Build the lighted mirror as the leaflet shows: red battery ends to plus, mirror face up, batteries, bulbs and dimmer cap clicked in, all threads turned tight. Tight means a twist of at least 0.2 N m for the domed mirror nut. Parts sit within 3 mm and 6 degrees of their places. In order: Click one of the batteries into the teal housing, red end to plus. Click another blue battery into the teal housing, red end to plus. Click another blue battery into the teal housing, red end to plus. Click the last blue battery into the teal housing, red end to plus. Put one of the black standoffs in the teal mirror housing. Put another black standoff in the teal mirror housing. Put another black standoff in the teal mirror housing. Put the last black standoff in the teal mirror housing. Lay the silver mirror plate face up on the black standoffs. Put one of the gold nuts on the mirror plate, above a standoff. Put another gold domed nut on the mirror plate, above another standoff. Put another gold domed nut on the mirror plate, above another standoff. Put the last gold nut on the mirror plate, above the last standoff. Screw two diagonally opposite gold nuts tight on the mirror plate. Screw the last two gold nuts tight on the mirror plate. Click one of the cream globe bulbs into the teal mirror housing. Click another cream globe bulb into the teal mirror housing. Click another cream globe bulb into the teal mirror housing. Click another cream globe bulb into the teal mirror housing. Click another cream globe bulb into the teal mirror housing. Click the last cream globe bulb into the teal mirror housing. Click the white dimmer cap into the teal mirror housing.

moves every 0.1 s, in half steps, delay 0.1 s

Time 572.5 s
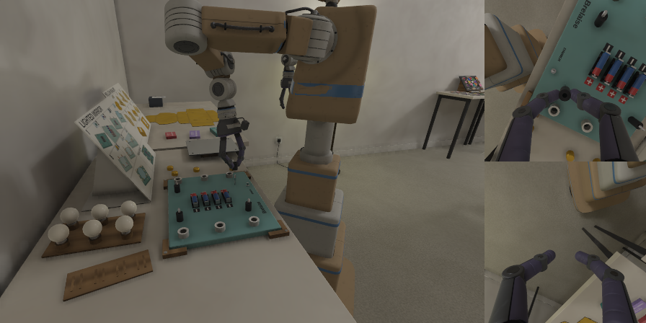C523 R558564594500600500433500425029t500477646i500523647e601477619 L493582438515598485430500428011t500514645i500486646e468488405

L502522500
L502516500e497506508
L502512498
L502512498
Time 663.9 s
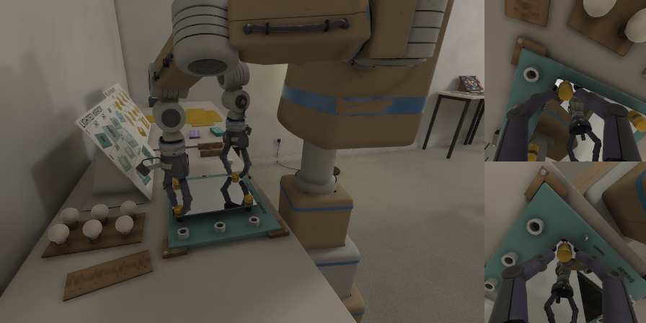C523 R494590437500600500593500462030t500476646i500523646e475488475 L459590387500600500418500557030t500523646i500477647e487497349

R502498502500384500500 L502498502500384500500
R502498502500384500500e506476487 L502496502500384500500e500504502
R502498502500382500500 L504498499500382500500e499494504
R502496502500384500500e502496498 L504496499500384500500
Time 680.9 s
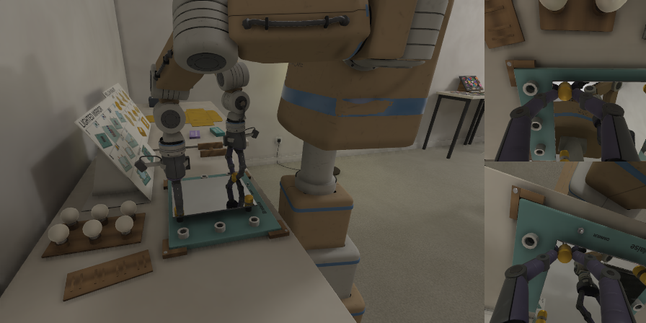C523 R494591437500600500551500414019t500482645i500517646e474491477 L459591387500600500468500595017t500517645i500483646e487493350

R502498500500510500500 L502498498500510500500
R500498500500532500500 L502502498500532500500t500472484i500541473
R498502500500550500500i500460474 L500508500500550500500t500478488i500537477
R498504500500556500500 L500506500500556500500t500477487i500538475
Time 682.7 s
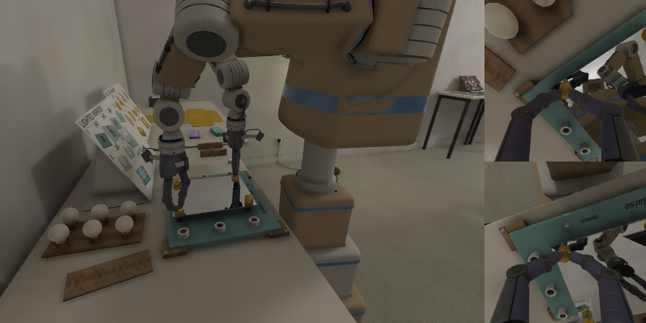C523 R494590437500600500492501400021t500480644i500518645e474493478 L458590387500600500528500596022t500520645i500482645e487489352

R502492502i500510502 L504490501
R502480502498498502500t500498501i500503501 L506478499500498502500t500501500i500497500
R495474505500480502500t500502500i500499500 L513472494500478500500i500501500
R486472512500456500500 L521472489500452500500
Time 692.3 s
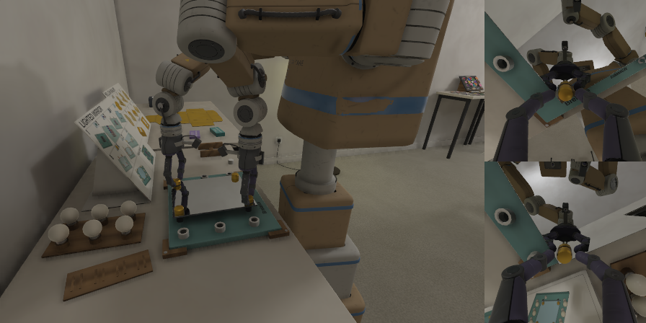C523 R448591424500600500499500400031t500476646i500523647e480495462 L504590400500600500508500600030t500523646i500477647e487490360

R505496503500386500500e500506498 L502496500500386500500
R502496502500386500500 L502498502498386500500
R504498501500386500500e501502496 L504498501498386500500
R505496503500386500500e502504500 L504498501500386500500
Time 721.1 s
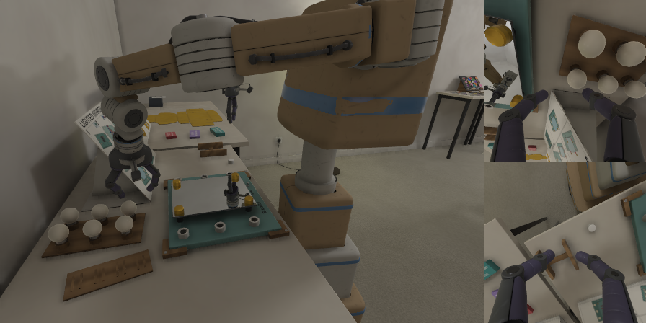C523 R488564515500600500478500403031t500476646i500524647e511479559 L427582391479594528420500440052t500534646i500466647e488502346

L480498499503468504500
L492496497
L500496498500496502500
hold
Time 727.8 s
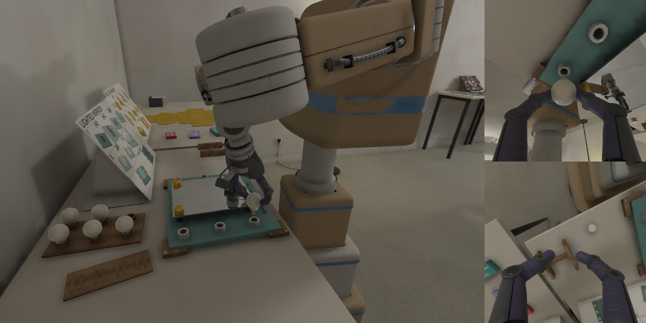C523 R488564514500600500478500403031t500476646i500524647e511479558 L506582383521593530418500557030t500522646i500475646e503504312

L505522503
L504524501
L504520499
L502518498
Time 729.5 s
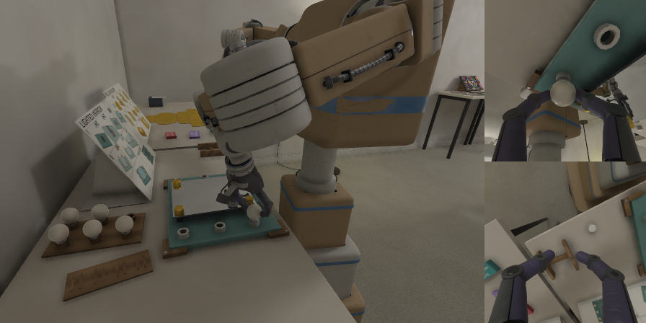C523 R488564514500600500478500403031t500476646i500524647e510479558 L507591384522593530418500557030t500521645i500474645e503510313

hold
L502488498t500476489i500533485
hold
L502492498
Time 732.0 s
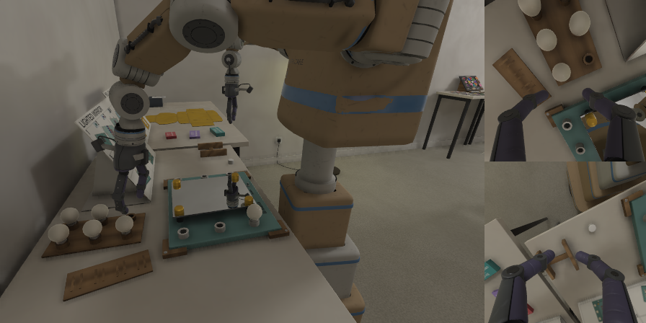C523 R488564514500600500478500403031t500476646i500524647e510478558 L431580375483599503518500598052t500534646i500466646e487487349

L489512495501510508500
hold
hold
hold
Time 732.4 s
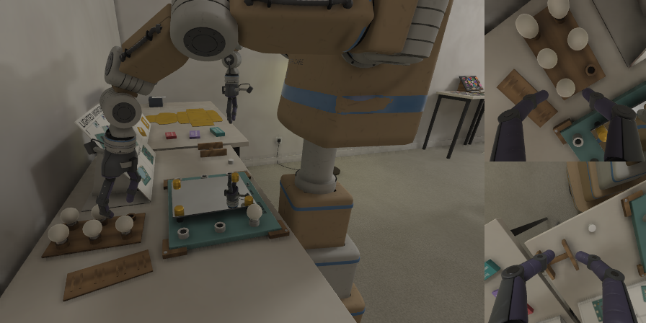C523 R488564514500600500478500403031t500476646i500524647e511478558 L428582374480598505525500597052t500534646i500466646e487488348

hold
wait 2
L506498497
hold
L504498499
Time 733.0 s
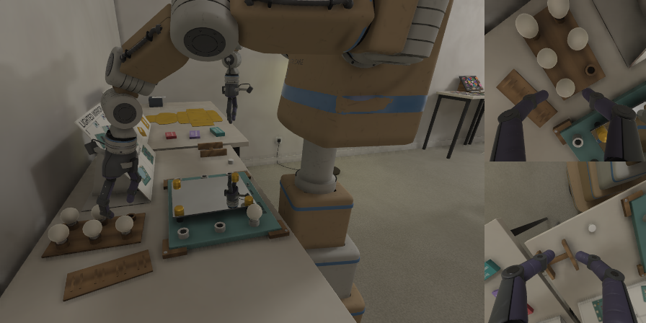C523 R488564514500600500477500403031t500476646i500524647e510478558 L428582374479598505525500597052t500534646i500466646e487488348

hold
hold
L504508497
L504520497
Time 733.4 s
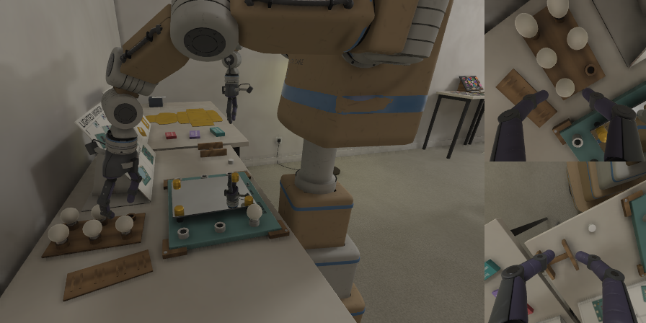C523 R488564514500600500478500403031t500476646i500524647e510478558 L428583374479598505524500597052t500534646i500466646e487489348

L504536499
L504544499
L504540499
L504526497
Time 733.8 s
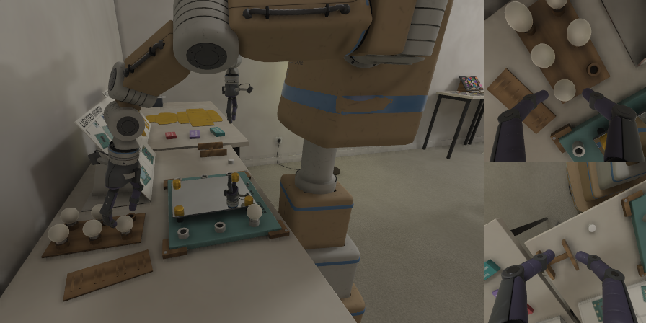C523 R488564514500600500478500403031t500476646i500524647e510478558 L429591375480598505525500597052t500534646i500466646e487495350

L504512497
hold
hold
hold
hold
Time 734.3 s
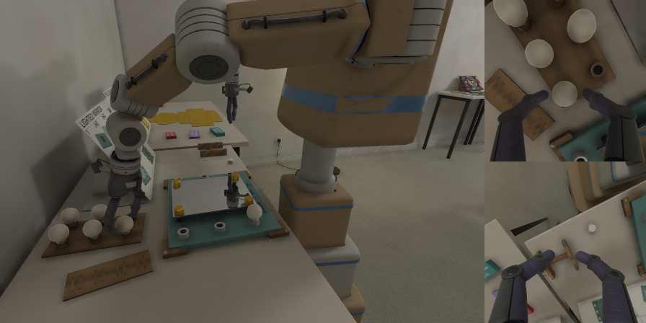C523 R488564514500600500477500403031t500476646i500524647e510478558 L429594375479598505525500597052t500534646i500466646e487496351

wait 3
Lt500494500i500504501
hold
Lt500494499i500504500
Lt500494500i500505500
Lt500494500i500505500
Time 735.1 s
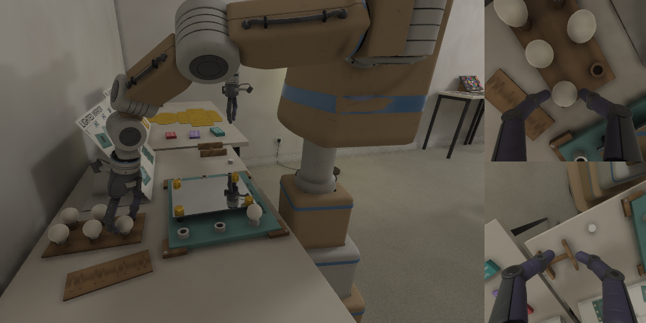C523 R488564514500600500478500403031t500476646i500524647e510478558 L429594374479598505525500597040t500527646i500471647e487496351

Lt500495500i500505500
Lt500494500i500505500
Lt500491497i500513496
Lt500483493i500526490
Lt500476489i500536484
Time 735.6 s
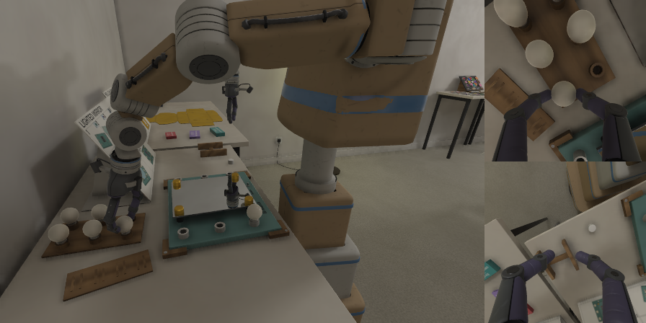C523 R488564514500600500477500403031t500476646i500524647e510478558 L429594375479598505525500597032t500522646i500474646e487496351

L502490498t500477490
L504476497t500477490
L510462499500502500500
L524452499500506500500
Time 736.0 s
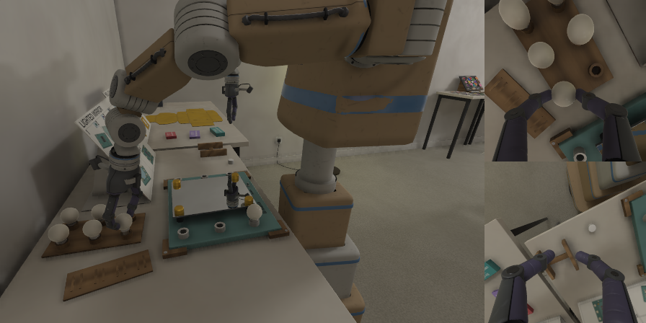C523 R488564514500600500478500403031t500476646i500524647e510478558 L429590375479598505525500597030t500521645i500475646e487493349

L553454501500514498500
L589464503502524498500
L616476504502530498500
L630486504502532500500
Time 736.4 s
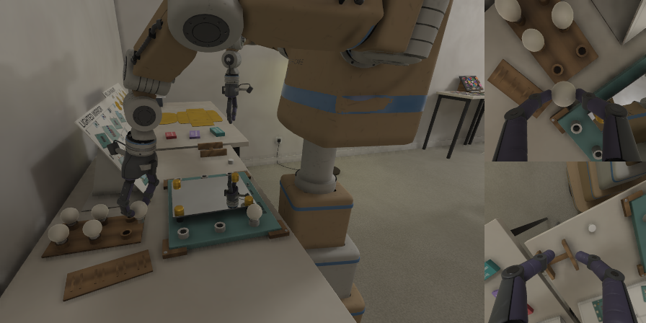C523 R488564514500600500478500403031t500476646i500524647e511478558 L445582376480598508540500592030t500521645i500475646e490483335

L630494504500532498500
L634498505500534498500
L626500506500532498500
L616500504500528498500
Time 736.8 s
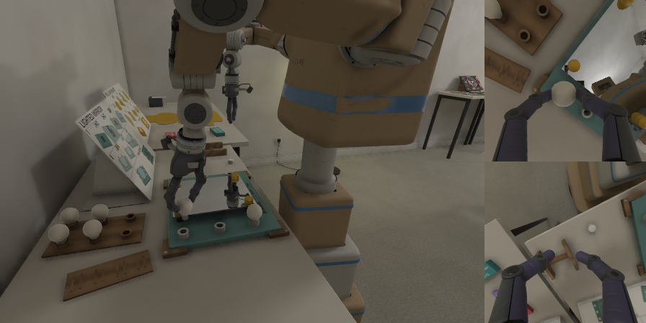C523 R488564514500600500477500403031t500476646i500524647e511478558 L472581377482598513560501580030t500521645i500475646e494480326

L591500503499522496500
L561498501499516496500
L536498501500510498500
L516498500
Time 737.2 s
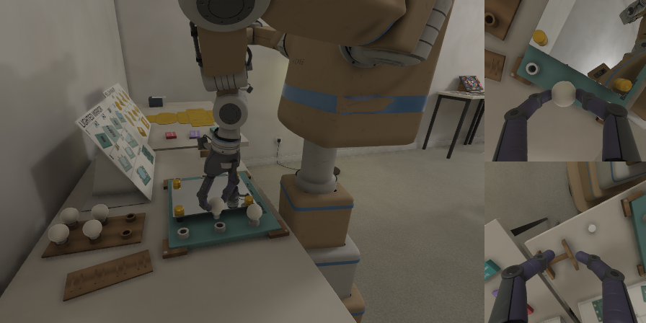C523 R488564514500600500477500403031t500476646i500524647e510478558 L486581378485598514569500572030t500521645i500475646e495480324

hold
hold
hold
hold
L502512500
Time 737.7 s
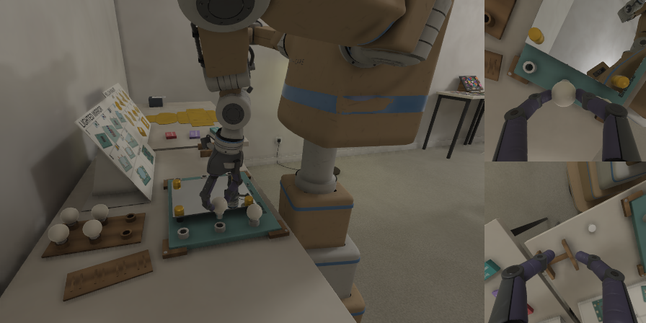C523 R488564514500600500478500403031t500476646i500524647e510478558 L486581378485598514570500572030t500521645i500475646e495480324

L502526500
L502526498
L502520498
L504518497
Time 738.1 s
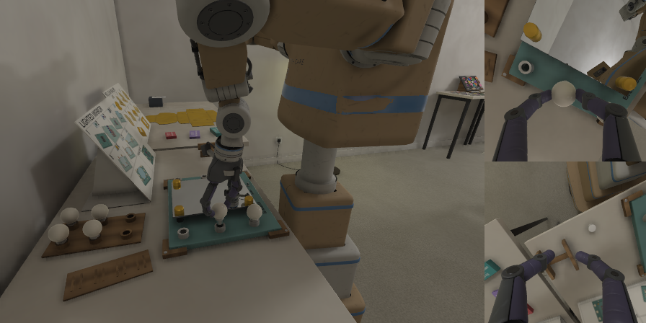C523 R488564514500600500478500403031t500476646i500524647e510478558 L486587378485598514570500572030t500521645i500475646e494485325

L504518499
L502516500
L502514500
L502514498
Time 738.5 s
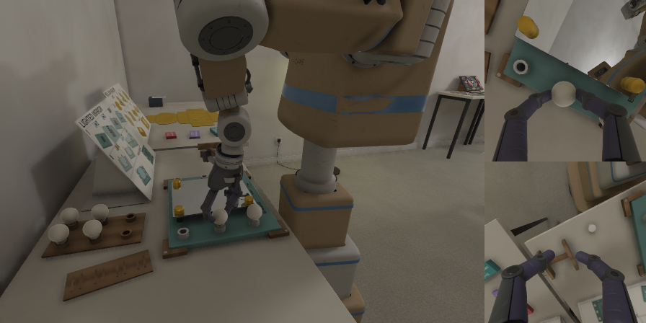C523 R488564514500600500478500403031t500476646i500524647e510478558 L486590378485598514570500572030t500521645i500475646e494488325

L502516498
L502520498
L502522498
hold
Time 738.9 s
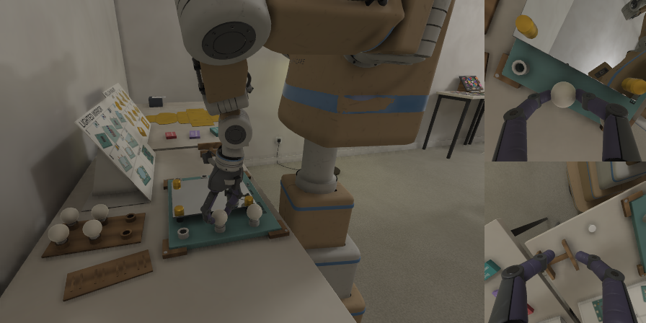C523 R488564514500600500477500403031t500476646i500524647e510478558 L486591378484598515570500572031t500521645i500474645e494489325

hold
L501510496
L503500495
L504492497
L502486498
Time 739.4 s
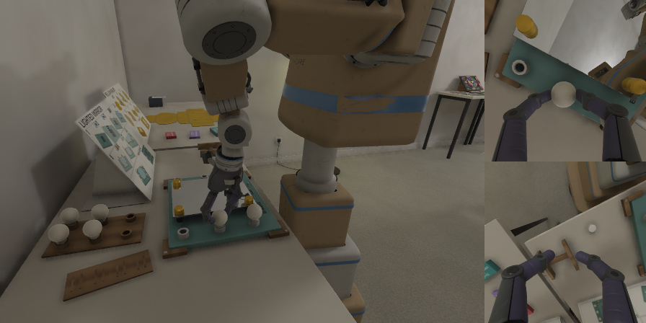C523 R488564514500600500478500403031t500476646i500524647e510478558 L486591378485598514570500572030t500522645i500475645e494488325

hold
L504488499
hold
hold
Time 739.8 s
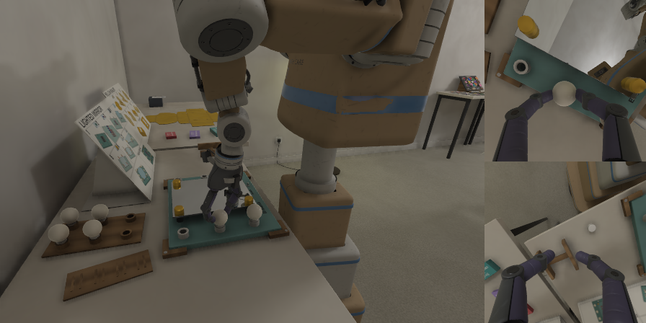C523 R488564514500600500478500403031t500476646i500524647e511478558 L486590378485598514569500572028t500521645i500476646e494488325

Lt500483493i500525490
L502490500t500494498i500509497
L502480498t500501500i500499500
L501470496t500504500i500497500
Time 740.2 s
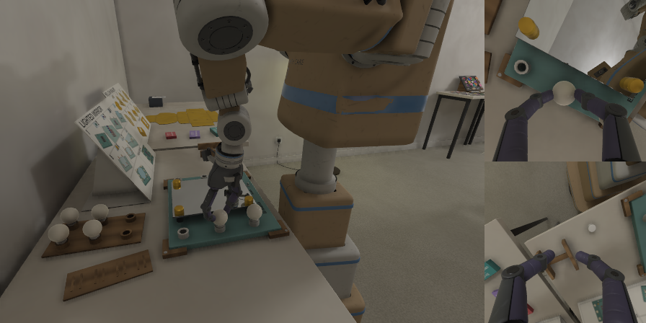C523 R488564514500600500478500403031t500476646i500524647e511478558 L486588378485598515570500572026t500520645i500477645e494486324

L502464488500496500500t500507501i500493501
L500462472500490498500t500513501i500490501
L497470440497478496500
L495480406497466494500e548492428
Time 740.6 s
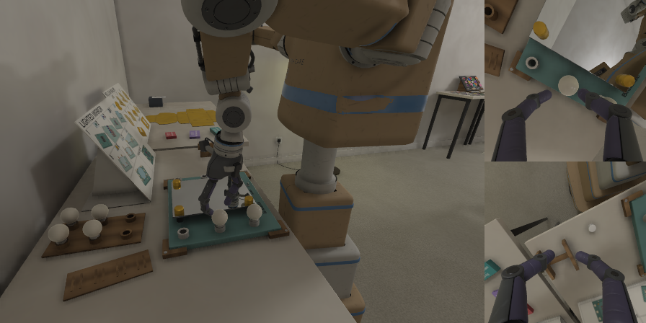C523 R488564514500600500478500403031t500476646i500524647e510478558 L486581371485598512563500577046t500531646i500469646e498480318

L494488386497458492500t500503500e561504418
L490492374495454493500e571512415
Re498492498 L490496374495454493500i500499500e570518427
L492500374497452492500e566514442
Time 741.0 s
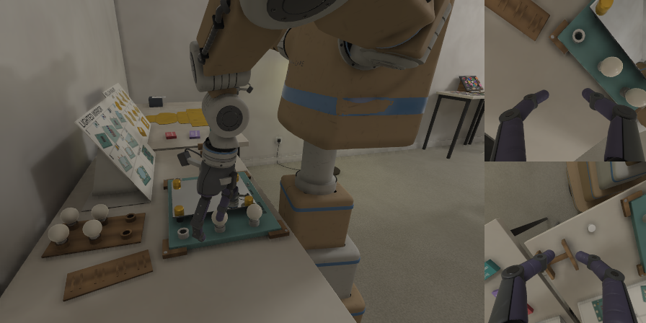C523 R488564514500600500477500403031t500476646i500524647e511478558 L483579346487599506536499593051t500534646i500467647e513482301

L492500372497452492500e566508450
L490498372497452492500e559518459
L490498376497454492500
L490498372497454492500
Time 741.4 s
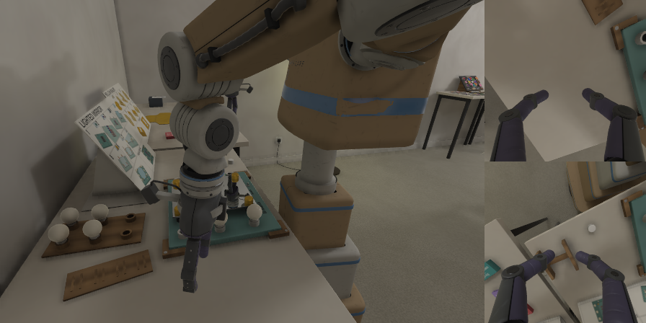C523 R488564514500600500477500403031t500476646i500524647e511478558 L481580319492600501501499600051t500534646i500466646e526485291

L490500374499454492500
L490498374499452492500
L490500386499458494500
L492504402499464494500
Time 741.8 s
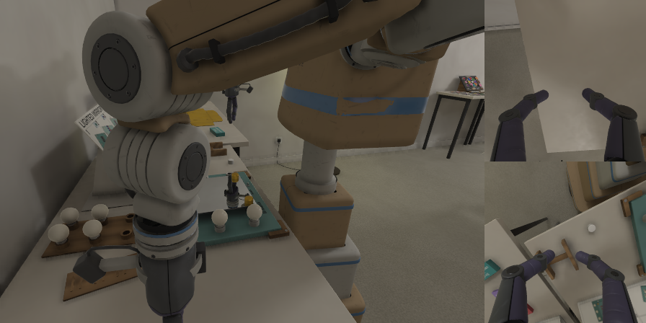C523 R488564514500600500477500403031t500476646i500524647e511478558 L479580294498600501469499595051t500534646i500466646e529487289

L494510432499474496500
L497512464498484498500
L498508486498492500500
hold
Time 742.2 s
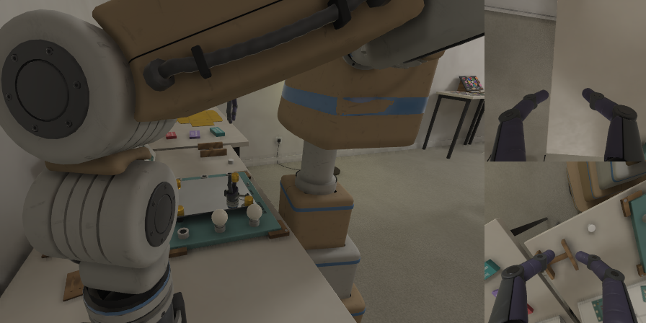C523 R488564514500600500478500403031t500476646i500524647e511478558 L478583283500600501456499590051t500534646i500466646e526488291

hold
hold
hold
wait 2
L501498504
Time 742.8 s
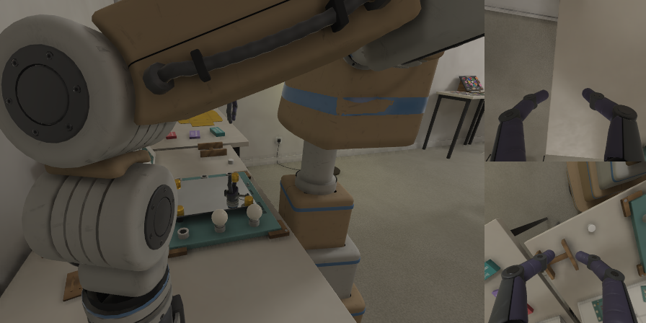C523 R488564514500600500477500403031t500476646i500524647e511478558 L478583283500600501456499590051t500534646i500466646e526488291

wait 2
L502496502
hold
B500500497
B499500489
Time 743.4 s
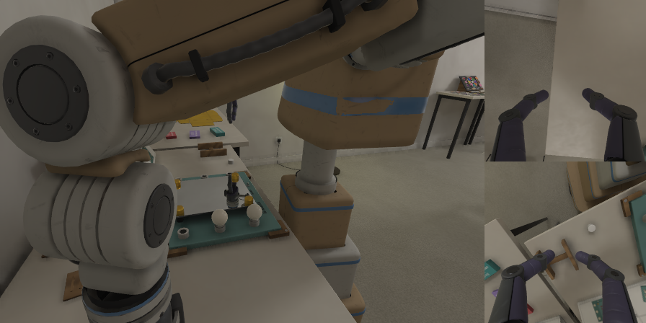C523 R488564514500600500477500403031t500476646i500524647e511478558 L478583284500600501456499590051t500534646i500466646e526488291

B499499477
B498499464
B497499453
B497499443
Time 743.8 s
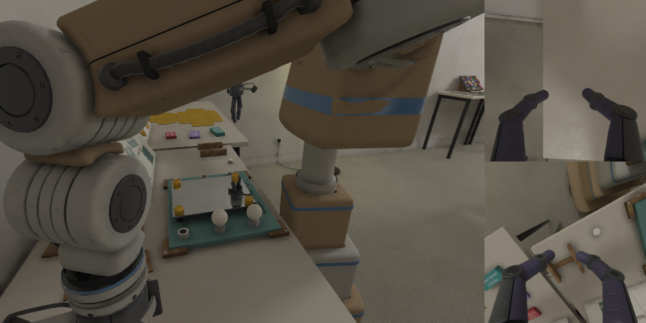C523 R496564519500600500470500405031t500476646i500524647e525478563 L467583291500600501463499593051t500534646i500466646e514488295

B496499434
B496499428
B496498424
B495498422
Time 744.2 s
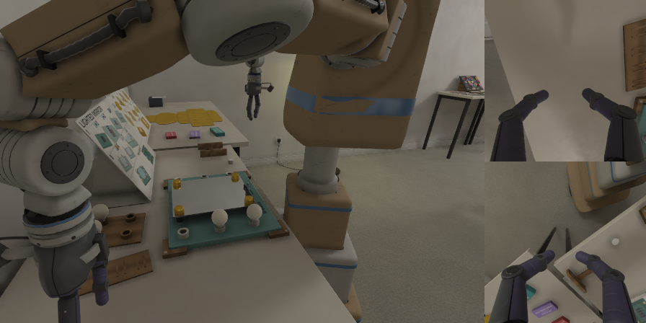C523 R517564530500600500451500413031t500476646i500524647e556478567 L444583312500600501482499598051t500534646i500466646e489488308

B495498421
B496499423
B496499429
B496499432
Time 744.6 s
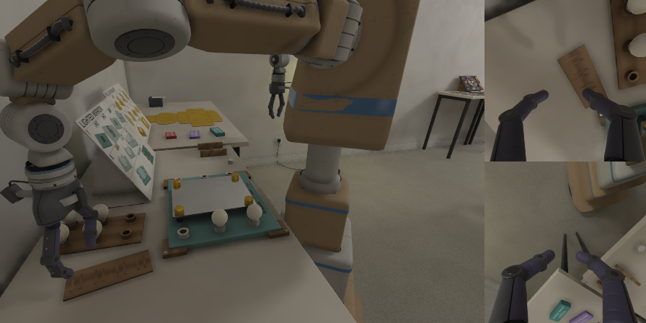C523 R544564538500600500433500426031t500476646i500524647e589478565 L423583342500600501505499600051t500534646i500466646e466488327

B496499442
B497499451
B498499462
B499499473
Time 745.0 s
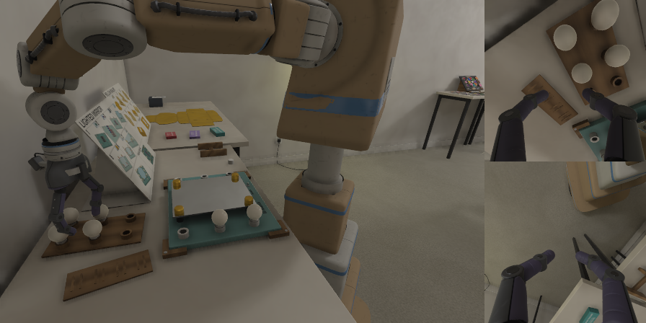C523 R564564539500600500422500438031t500476646i500524647e611478559 L413583365500600500521500598051t500534646i500466646e454488342

B499499486
hold
hold
hold
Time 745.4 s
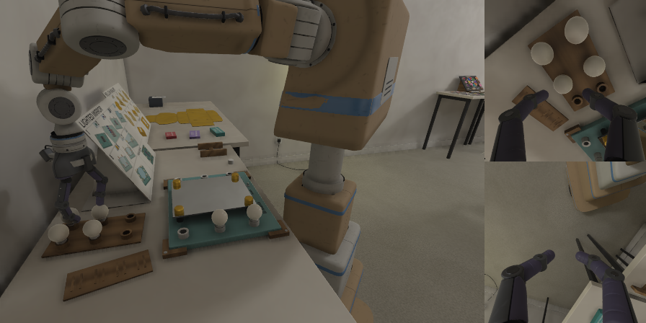C523 R568564539500600500420500441031t500476646i500524647e614478558 L411583371500600500525500597051t500534646i500466646e452488345

hold
hold
L504506497
L505518495
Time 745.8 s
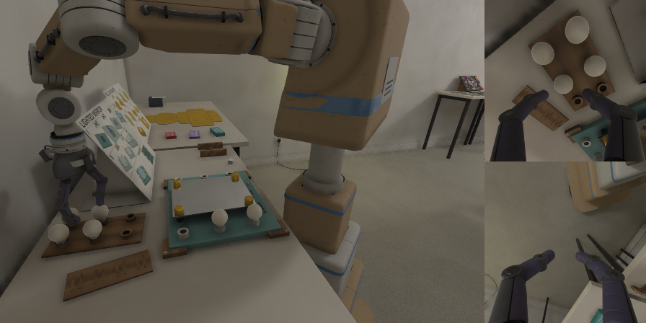C523 R568564539500600500420500441031t500476646i500524647e614478558 L411583371500600501525499597051t500534646i500466646e452489345

L505534495
L504544497
L502540498
L502524498
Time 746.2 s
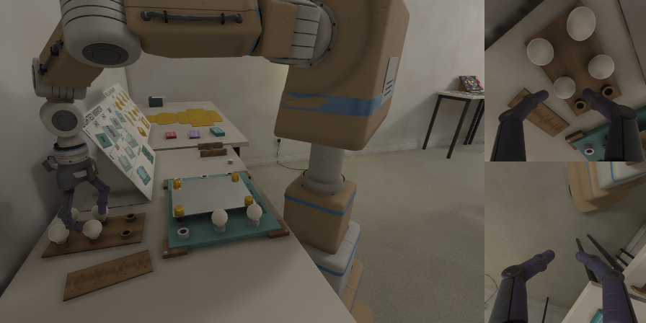C523 R568564539500600500420500441031t500476646i500524647e614478558 L411591370501600500525500597051t500534646i500466646e451493347

L504512499
hold
hold
hold
